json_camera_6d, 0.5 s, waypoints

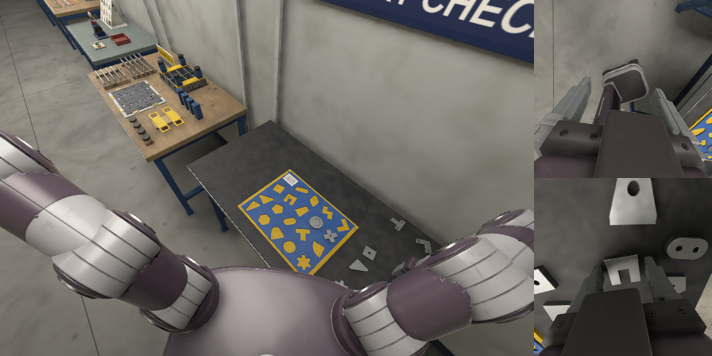R 513 377 782, 1 60 80, 73 55 -41, 65. L -427 235 669, 0 60 80, 65 -61 46, 94. Base. Camera 872, 0 -60 -80
{"right": {"position": [0.513, 0.377, 0.782], "rotation": [0.687, -0.585, 0.431, 0.727, 0.548, -0.414], "gripper": 0.065}, "left": {"position": [-0.427, 0.235, 0.669], "rotation": [-0.763, -0.519, 0.385, 0.646, -0.610, 0.459], "gripper": 0.094}, "base": [0.000, 0.000, 0.000]}

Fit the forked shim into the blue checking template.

{"right": {"position": [0.513, 0.377, 0.782], "rotation": [0.676, -0.594, 0.436, 0.737, 0.540, -0.407], "gripper": 0.038}, "left": {"position": [-0.427, 0.236, 0.668], "rotation": [-0.760, -0.524, 0.384, 0.650, -0.609, 0.455], "gripper": 0.094}, "base": [0.000, 0.000, 0.000]}
